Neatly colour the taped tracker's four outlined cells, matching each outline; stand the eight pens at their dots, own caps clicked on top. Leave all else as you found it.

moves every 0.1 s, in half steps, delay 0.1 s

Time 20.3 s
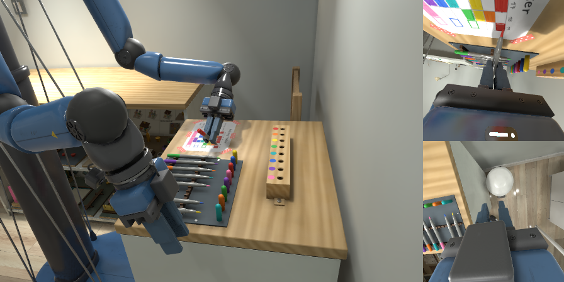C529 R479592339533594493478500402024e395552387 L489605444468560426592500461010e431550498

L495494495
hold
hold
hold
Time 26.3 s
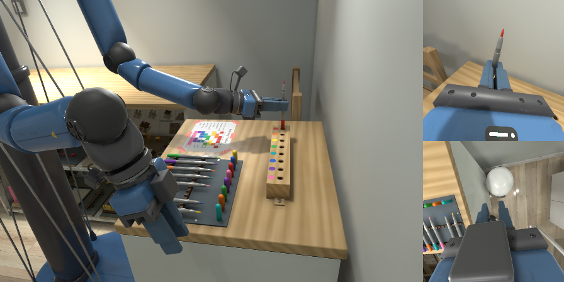C529 R479592339533594493478500402024e395552387 L548588459598517509509501400010e424551490

L500500500
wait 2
L500508500
L500516500
L500524500
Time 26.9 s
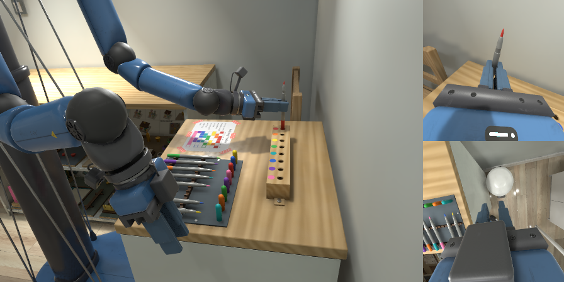C529 R479592339533594493478500402024e395552387 L548588459598517509509501400010e425551490

L498528500
L498522500
L500510500500500498512
L500504500
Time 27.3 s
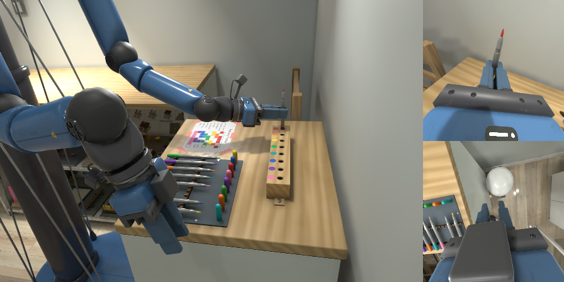C529 R479592339533594493478500402024e395552387 L548594459598517509509501400010e427550489

hold
hold
hold
hold
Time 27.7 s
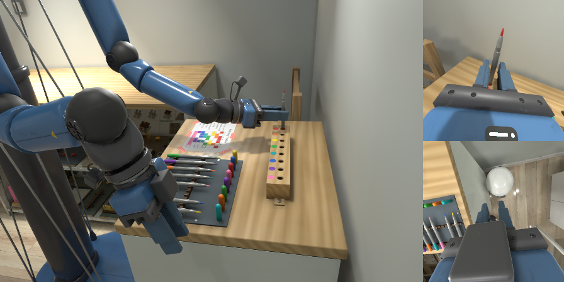C529 R479592339533594493478500402024e395552387 L548594459598516509509500400022e427550489

hold
L492496500500500502500
L482494500501500504500
L463492498501502514500
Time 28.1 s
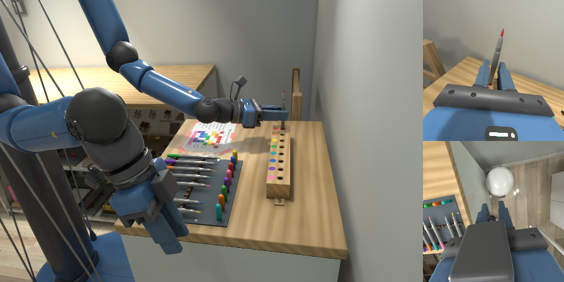C529 R479592339533594493478500402024e395552387 L547594459598517509509501400022e426550489

L446492496502504526500
L439490493503506532500
L439492493504506534500
L444498488502506534500
